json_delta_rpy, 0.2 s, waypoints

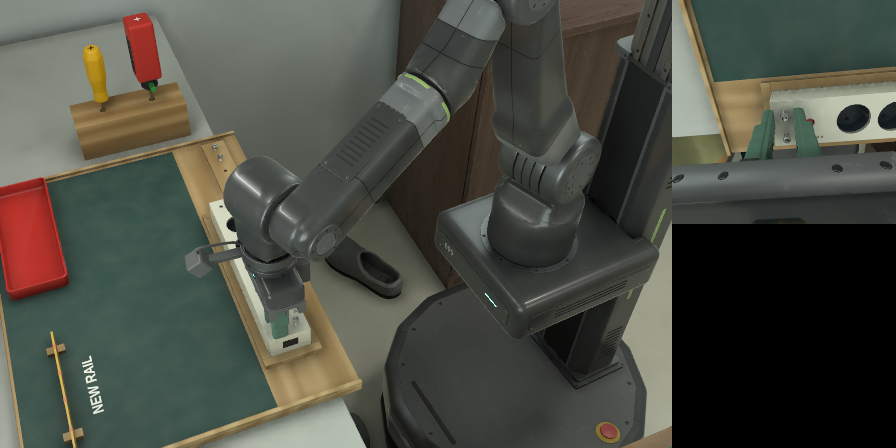R 563 84 73, 0 0 -100, -7 -100 0, 19. Camera 789 701 910, -32 -63 -71, -89 45 0

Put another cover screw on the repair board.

{"arm": {"position": {"x": 0.7, "y": -0.6, "z": -2.0}, "rotation": {"roll": -0.2, "pitch": -0.4, "yaw": -0.5}, "grip": 0.00}}
